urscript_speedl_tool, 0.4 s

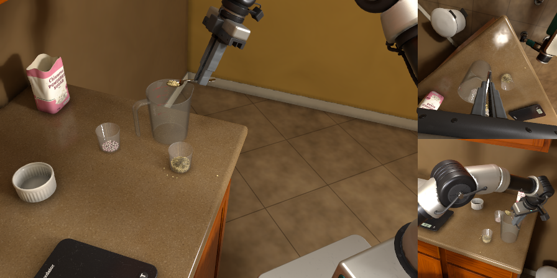R 10 546 852, -37 90 -21, 48 -1 -88, 7. Camera 728, 3 66 75, 100 -5 0

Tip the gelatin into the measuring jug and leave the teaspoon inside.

speedl(in_tool([0.012, -0.023, 0.012, 0.03, 0.04, 0.04]), a=5)
rq_move(255)
